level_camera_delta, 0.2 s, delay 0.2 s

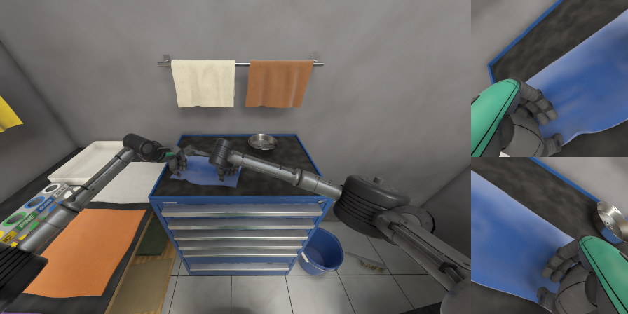R -48 439 442, -8 100 2, 18 0 98, 14, tips 16 35 123, 21 63 125, 4 65 124, -12 66 122, -28 68 109. L -224 439 472, 9 100 -2, -20 0 -98, 19, tips 15 -30 124, 21 -64 125, 4 -66 125, -12 -66 121, -28 -68 109. Base. Head 0 36. Camera 579, 0 61 79, 100 0 0

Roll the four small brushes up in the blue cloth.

R499514501501500501508t499494501i500503501m500501501r500500500l500500500 L501514501500500500503t500502500i500499500m500500501r500500500l500500500 B500500500 E499500
